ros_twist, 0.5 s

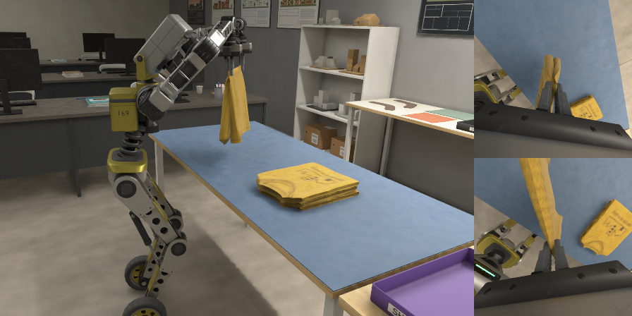R 394 -31 436, 5 -2 -100, 90 -43 5, 8. L 498 185 433, 5 -2 -100, 90 -44 6, 8. Base. Camera 12 -1770 646, 23 92 -32, 97 -23 3

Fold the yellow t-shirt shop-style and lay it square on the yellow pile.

right_twist: {linear: {x: 0.005, y: -0.099, z: 0.016}, angular: {x: -0.02, y: -0.08, z: 0.46}}
right_gripper: {position: 0.008}
left_twist: {linear: {x: -0.102, y: -0.066, z: 0.018}, angular: {x: -0.01, y: -0.06, z: 0.47}}
left_gripper: {position: 0.008}
cmd_vel: {linear: {x: 0.000, y: 0.000}, angular: {z: 0.000}}
